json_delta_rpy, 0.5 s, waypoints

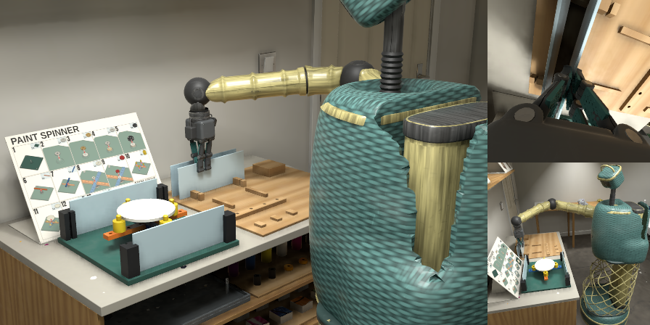R 836 -49 98, -4 -1 -100, -99 -13 4, 4. Base. Camera -879 1062 731, 77 -57 -29, -60 -80 -1

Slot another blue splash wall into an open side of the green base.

{"arm": {"position": {"x": -37.2, "y": 40.0, "z": 64.0}, "rotation": {"roll": 0.6, "pitch": -0.3, "yaw": 7.3}, "grip": 0.00}, "base": {"forward": -0.1, "left": 0.1, "turn_left": 0.0}}
